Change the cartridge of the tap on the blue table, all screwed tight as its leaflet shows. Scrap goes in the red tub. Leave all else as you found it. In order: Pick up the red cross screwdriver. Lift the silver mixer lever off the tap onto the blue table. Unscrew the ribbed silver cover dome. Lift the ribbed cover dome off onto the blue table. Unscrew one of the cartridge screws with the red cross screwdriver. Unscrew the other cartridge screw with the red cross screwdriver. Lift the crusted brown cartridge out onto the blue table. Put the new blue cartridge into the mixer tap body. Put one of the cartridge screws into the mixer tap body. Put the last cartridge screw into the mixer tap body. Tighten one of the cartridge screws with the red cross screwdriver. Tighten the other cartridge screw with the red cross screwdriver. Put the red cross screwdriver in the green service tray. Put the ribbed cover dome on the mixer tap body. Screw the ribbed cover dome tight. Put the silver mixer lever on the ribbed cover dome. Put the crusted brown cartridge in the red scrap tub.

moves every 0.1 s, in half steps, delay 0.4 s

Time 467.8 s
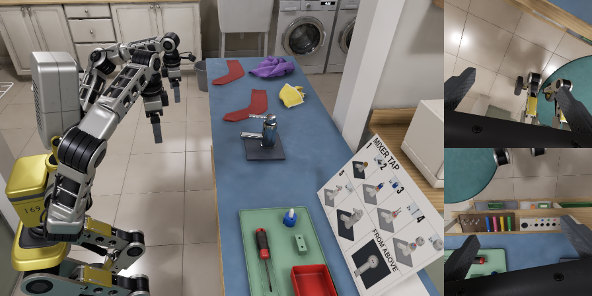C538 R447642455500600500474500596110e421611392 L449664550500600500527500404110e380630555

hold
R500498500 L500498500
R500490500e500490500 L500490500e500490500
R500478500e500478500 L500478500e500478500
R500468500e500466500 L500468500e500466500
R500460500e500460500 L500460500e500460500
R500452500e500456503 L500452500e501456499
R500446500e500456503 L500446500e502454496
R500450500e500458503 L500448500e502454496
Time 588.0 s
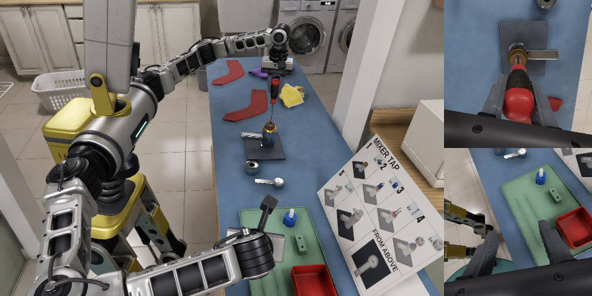C538 R517653366512571570598500482055e440617308 L547650530499600499406500533029e481618548

L500508500499406501500
L500506500499382501500
L500506500499378501500
L500506500499376501500e493498504
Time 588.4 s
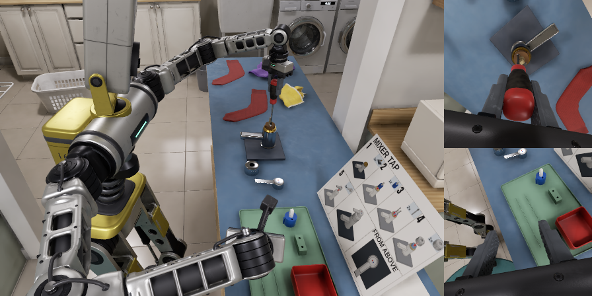C538 R517653366512571570598500482055e440617308 L547651530500600499434500575029e480618548

L500506500499376501500
L501506499499376501500
L501506499499376501500
L500506500497376500500
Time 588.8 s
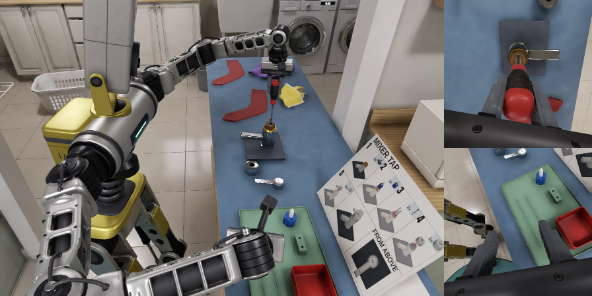C538 R517653366512571570598500482055e440617308 L547651530500600499402500521029e480618549

L500506500497378500500
L501506499497378500500e500494500
L501506499499376501500
L501506499499376501500
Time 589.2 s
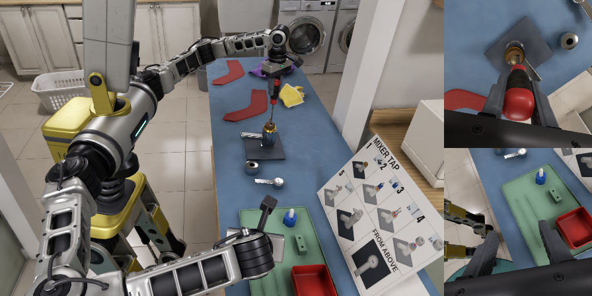C538 R516653366512571570598500482055e440616308 L547651530501600500430501428029e480618549

L500506500499376499500
L500506500499376499500
L500506500499376499500
L503506500499376501500
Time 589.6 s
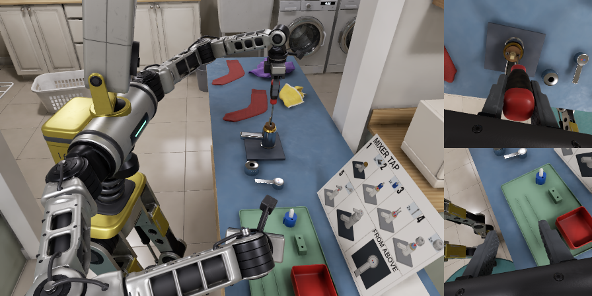C538 R516653366512571570598500482055e440616308 L546651530501600501500501400029e480618549

L503506500499376501500e503496497
L500506500500378500500
L500506500500378500500
L500506500500376500500
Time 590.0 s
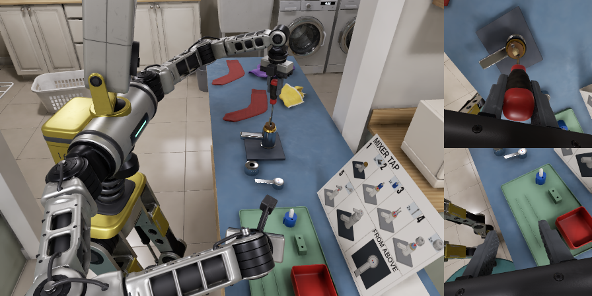C538 R516653366512571570598500482055e440616308 L546651530501600502584500446029e480618549

L500506500500384500500
L500506500500426500500
L500506500499470501500
hold
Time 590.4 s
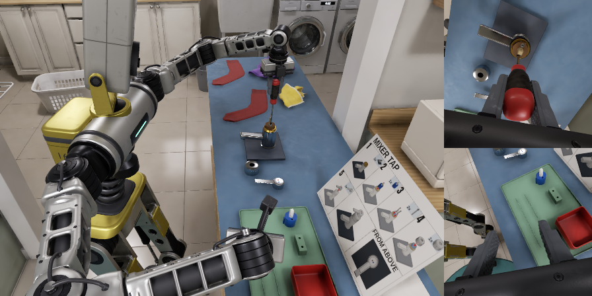C538 R516653366512571570598500482055e440616308 L546651530499600502595500531029e481618548

hold
L500500500
L500496500500506500500
L499494501500546500500e494492503
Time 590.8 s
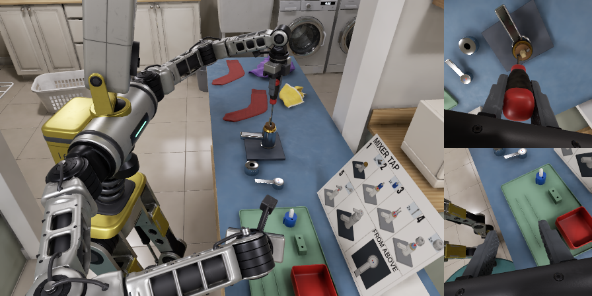C538 R517653366512571570598500482055e440616308 L546651530499600501565500576029e481618548

L499496501500588500500
L500498500500608500500
L501500499500612500500
L500500500500614500500
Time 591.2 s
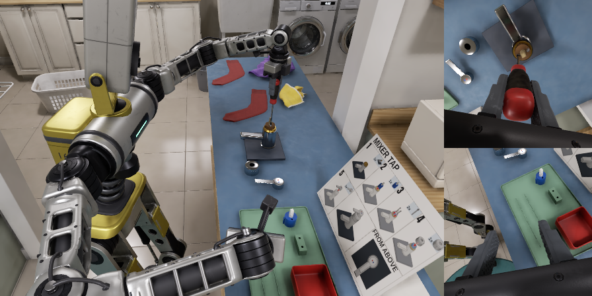C538 R517653366512571570598500482055e440616308 L547651530499600501566500576029e481618548

L500500500500614500500
L500500500500612500500e494494503
L500498500500612500500
L500498500500614500500
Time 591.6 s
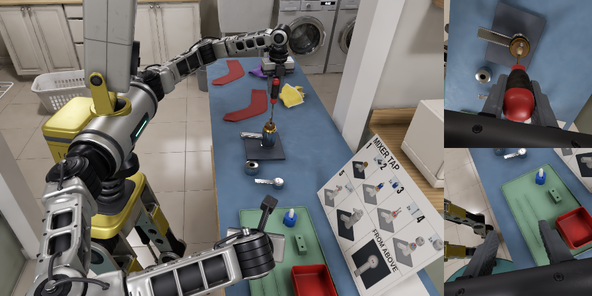C538 R517653366512571570598500482055e440616308 L547650530500600502600500503029e481618548

L500500500500614500500
L500500500500614500500
L501500499500612500500
L501500499500612500500
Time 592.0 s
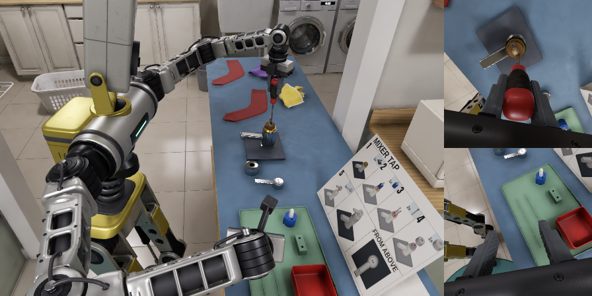C538 R517653366512571570598500482055e440616308 L546650530501600501570500429029e480617549

L500500500500614500500e496494501
L500500500500614500500
L500500500499606499500
L500504500500568500500
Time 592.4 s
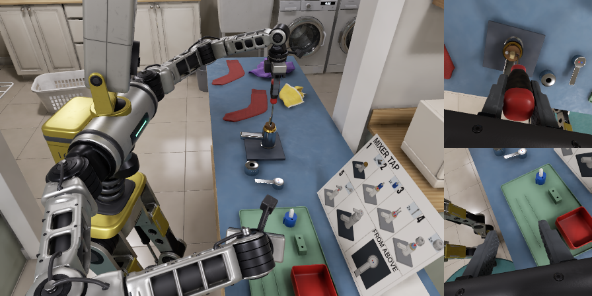C538 R517653366512571570598500482055e440616308 L547650530501600500495500400029e480618549

L500510500500518500500
L500508497500460500500
L499508499499414499500
L500506500497394500500
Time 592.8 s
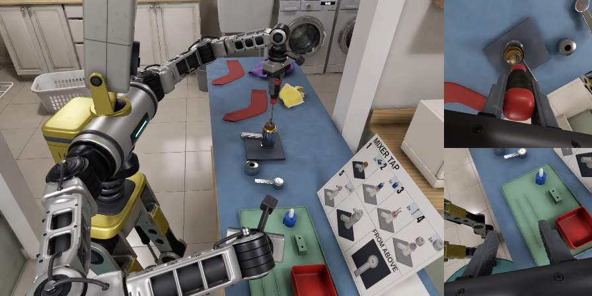C538 R517653366512571570598500482055e440616308 L547650530501600499426500433029e480618549

L501506501497390500500e499500501
L501506499499388501500
L501506499499388501500
L500506500497390500500
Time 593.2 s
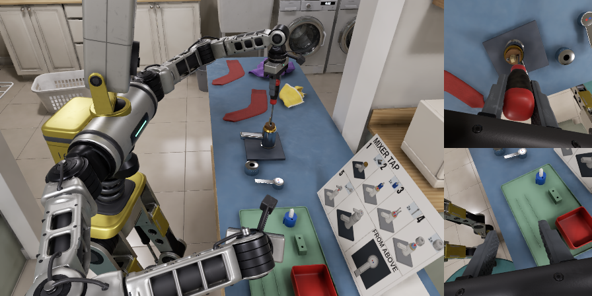C538 R517653366512571570598500482055e440616308 L546651530502600501455501411029e480618549

L500506500499390499500e500496500
L500506500500388500500
L501506501499388501500
L501506501497388500500
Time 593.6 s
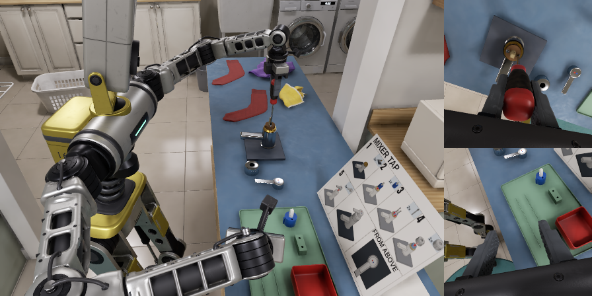C538 R517653366512571570598500482055e440616308 L547651530501600501523501403029e480618549

L500506500499388499500
L500506500500388500500
L500506500499396501500e500496500
L501506501499434501500
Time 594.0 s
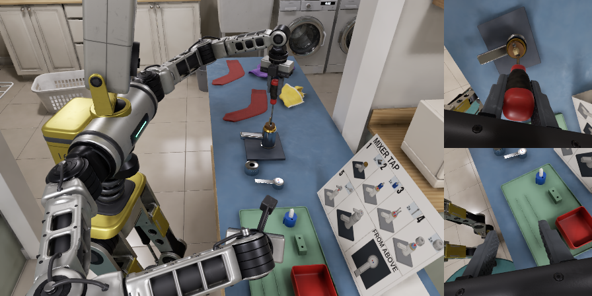C538 R517653366512571570598500482055e440617308 L547651530500600502590501457029e480618548

L500506500500474500500
L500506500500494500500
hold
L501504501
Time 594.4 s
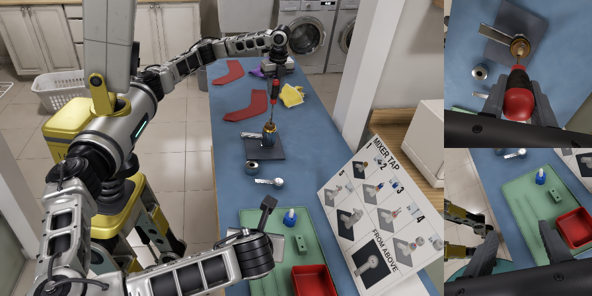C538 R517653366512571570598500482055e440616308 L546651530500600502597500524029e481618548

L501494501
L500480500500502500500
L497458494497514500500
L493444484496532501500
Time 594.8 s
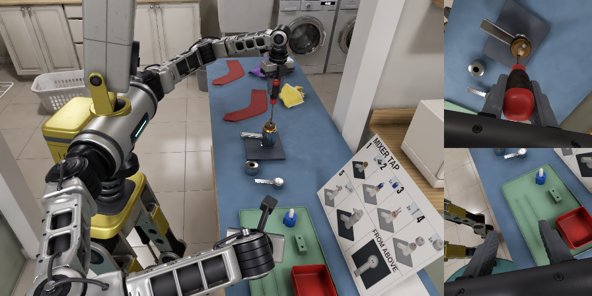C538 R517653366512571570598500482055e440616308 L546651530499600502594500535029e481618548

L491454464490564501500
L488472446486592500500
L482492437483606497500
L481504433483610494500e500502500
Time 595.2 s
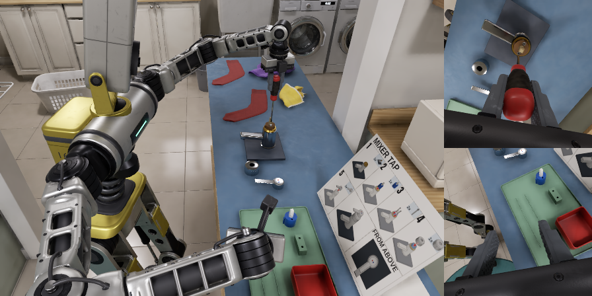C538 R517653366512571570598500482055e440616308 L546645529499600500596501528029e482616548

L481510433482608489500
L483510431481608488500
L481512433481608485500
L481514433481606482500
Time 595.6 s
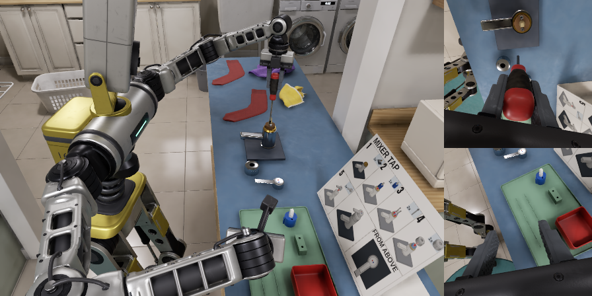C538 R517653366512571570598500482055e440616308 L543640518498600491592499462029e483615546

L483514431480606478500
L483514431478606477500e503508497
L482514434478604474500
R501500504 L482512434477602469500
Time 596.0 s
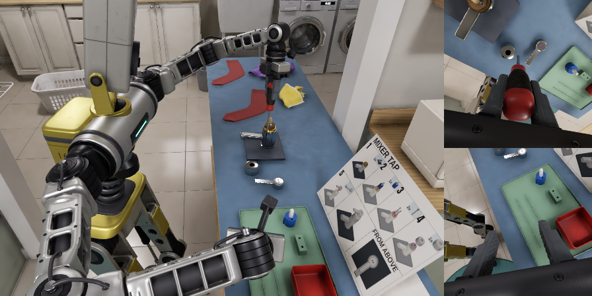C538 R517653366512571570598500482055e440616308 L539643504496598480537483409029e484617546

R502498526 L481512433477602467500
R503498550 L482512434477602464500
R503496577 L482514434477600461500
R505496594 L482514434476600457500
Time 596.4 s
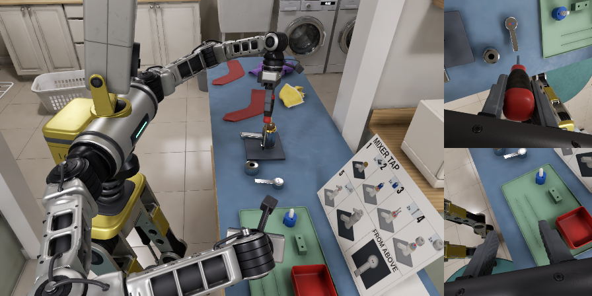C538 R517653366512571570598500482055e440617308 L536646489493595469460469414029e484620546

R506494604e547480521 L482512434475598455500e510516490
R505494605e551476526 L482512434475596452500e513514491
R505494605e554478532 L481512433475594450500
R505496602e557482537 L481514433474594448500
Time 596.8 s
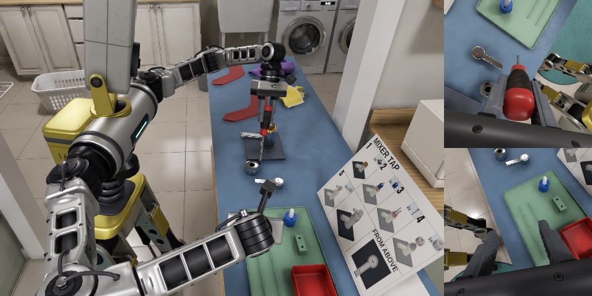C538 R517652375512571569598500482055e444616309 L532648477492591460411475462029e487624544

R506494604e559480543 L482512434474592445500
R506496604e559478549 L482512434474590442500
R506502604e558480553 L482512434472588438500
R506512598e556482560 L482512434472584438500
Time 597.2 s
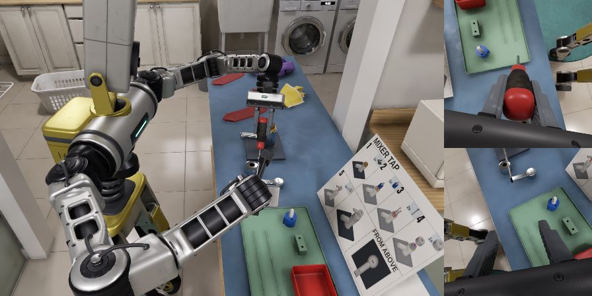C538 R519651400512571569598500482055e455612315 L528651461490585449410514541029e489628541

R508530582 L484510441474576442500
R509544565 L488508451478562450500
R508542544 L493504471485536470500
R506530530
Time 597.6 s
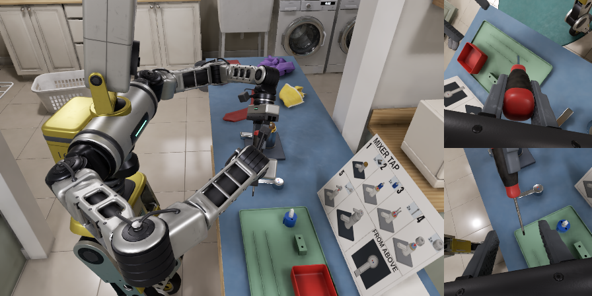C538 R520651422512571569598500482055e468607325 L524654446488579440466554577029e493633537

R502516514 L500498500499502499500
R501506504 L500500500
hold
hold
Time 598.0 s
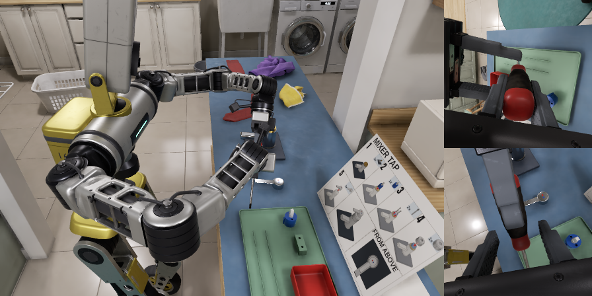C538 R522659435512571569598500482055e477608336 L522656438487574434513567573029e495639533

R500500500500500500460
R500500500500500500460
R499500499500500500460
R500500500500500500490
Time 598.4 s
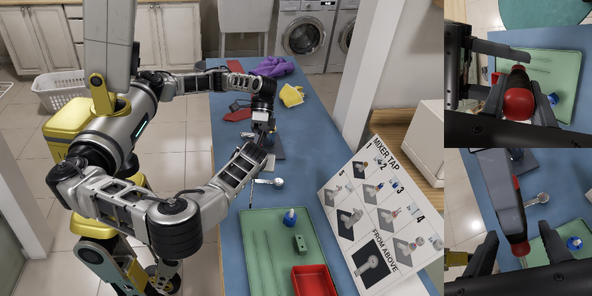C538 R522661436512571569598500482055e478608337 L522656438487574434513567573029e495639533

R500500500500500500490
R500500500500500500490
hold
hold
hold
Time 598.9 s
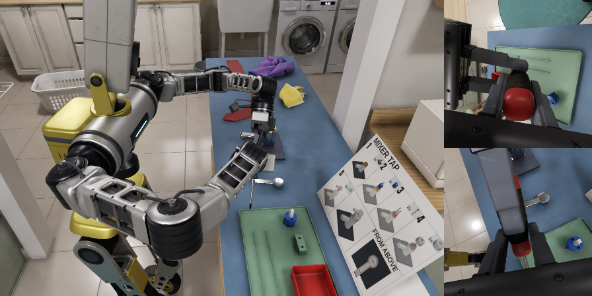C538 R522661436512571569598500482029e478608337 L522656438487574434513567573029e495639533

hold
L500500500500500500519
hold
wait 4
L504480519
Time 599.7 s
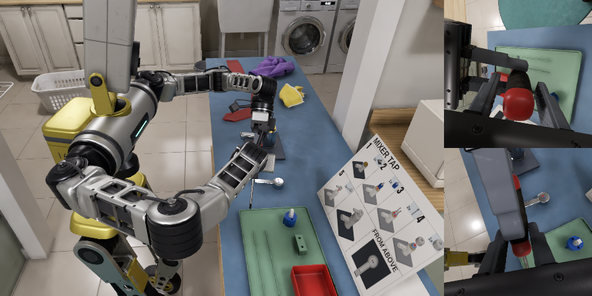C538 R522661436512571569598500482029e478609337 L522656438487574434513567573048e495639533

L507458537501500501500
L511440558507490507500
R500498494 L514436574515480516480
R498496472 L521456590522466523500
R496494446 L525484600529456528500e478466529
R494492418 L527516606533450529500e471474533
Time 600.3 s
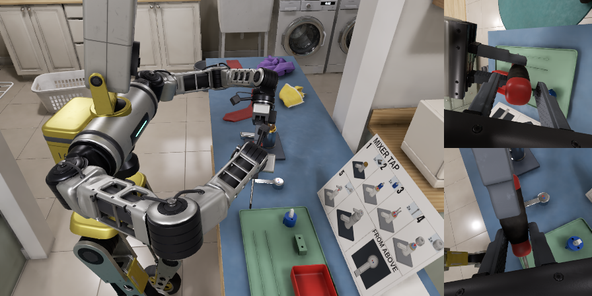C538 R522661436512571569598500482029e478609337 L523650443487575435512566574048e494637534

R492490398 L527536606532448528500e471482530
R493488389 L527546606532446525500
R493488389500500500500e430512440 L529546604530446521500
R491486391 L528544603529446519500
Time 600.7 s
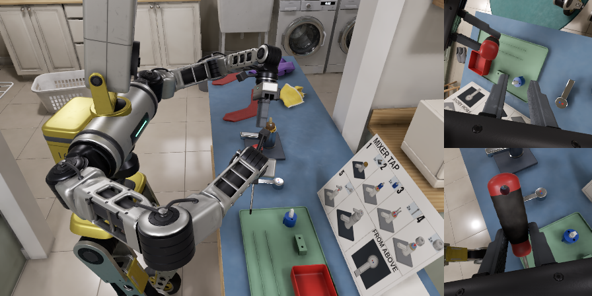C538 R521660428513571569598500482029e475609333 L528643463490583445480552583028e490630540

R491488388 L528546603529444517500
R491490388 L529546604529442514500
R493490389 L529546604528442512500
R494488394 L527544606528440509500
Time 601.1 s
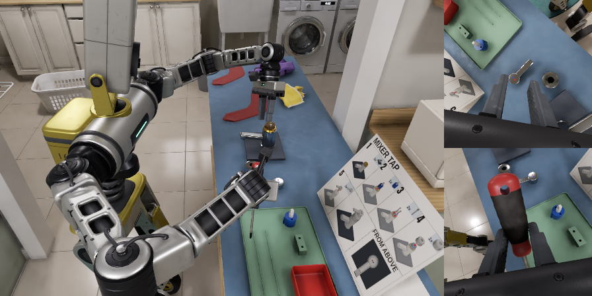C538 R520657405513571570598500482029e462613319 L534652485493592461440527575028e484627546

R494488399e455504481 L529544604528440507500
R494492418e471498489 L528542600527442502500
R496494440 L525540594524446499500
R498498469 L520532577518456499500
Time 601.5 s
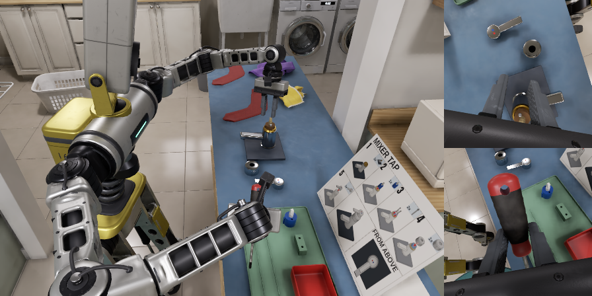C538 R518655382513571570598500482029e448616311 L539662507496597478412507547028e479627549

L516522556514468498500
L510512529509482497500
hold
hold
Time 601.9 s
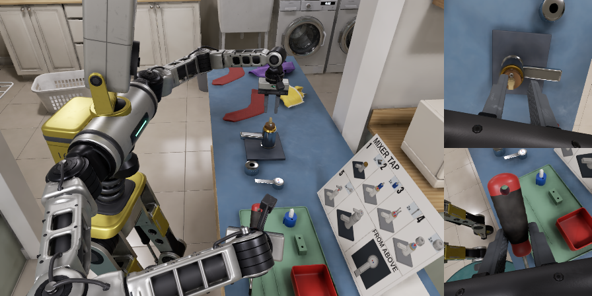C538 R517653366513571570598500482029e441617308 L545670528499600495400499507028e477627551

hold
hold
L500518500
L500536500
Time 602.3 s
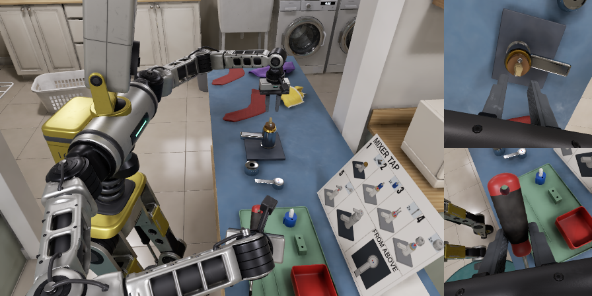C538 R517653366513571570598500482029e440617308 L547673534500600500400500496028e477628551

L500548500500498500500
L500546500
L500538500
L500526500
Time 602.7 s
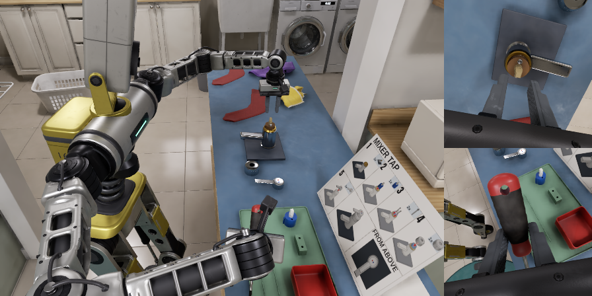C538 R517653366513571570598500482029e440617308 L547674533500600500400500496028e477628551

L500514500
hold
hold
hold
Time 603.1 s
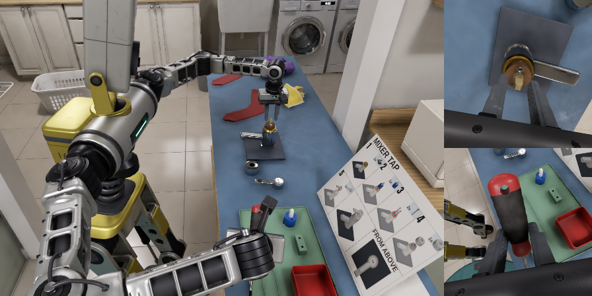C538 R517653366513571570598500482029e440617308 L547684534500600500400500495028e476630551

L500500500500500500472
hold
hold
hold
L500496500
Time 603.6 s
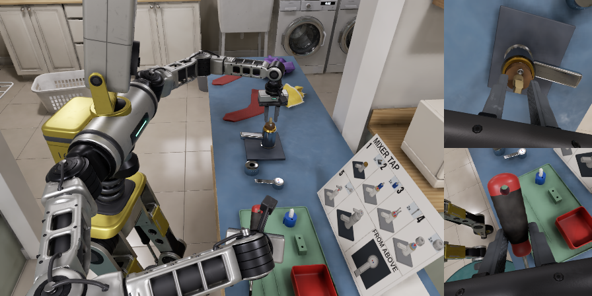C538 R517653366513571570598500482029e440617308 L547685534500600500400500495028e476631551

L500490500
L500488500
L500492500
hold
L500498500
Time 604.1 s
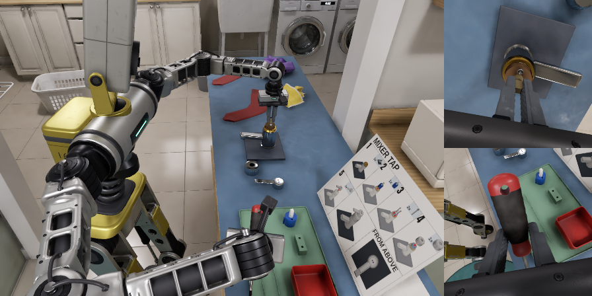C538 R517653366513571570598500482029e440617308 L547685534500600500400500495009e476631551

hold
L500492500
L500480500
L500472500
L500470500
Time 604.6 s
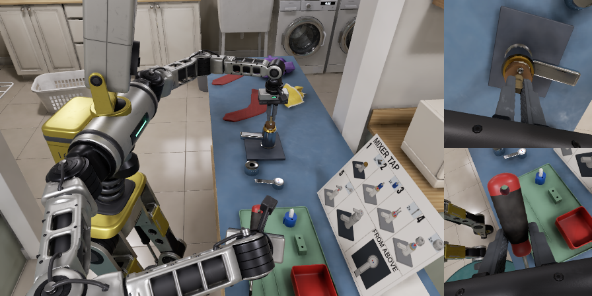C538 R517653366513571570598500482029e440617308 L547683534500600500400500495009e476631551

L499460499
L499446499
L501436480e512478495
L502436449e525482485
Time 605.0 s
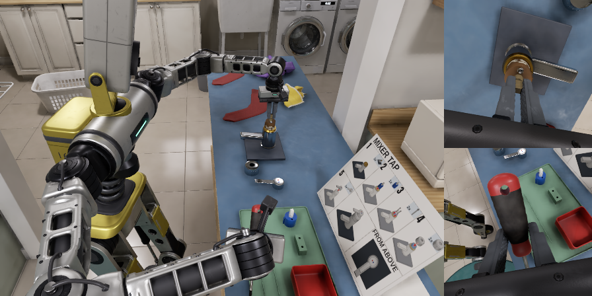C538 R517653366513571570598500482029e440617308 L547680534500600500400500495009e476630551

L504462422e532496478
L505510408e531510477
L504554414e525518480
L503582427499502501500
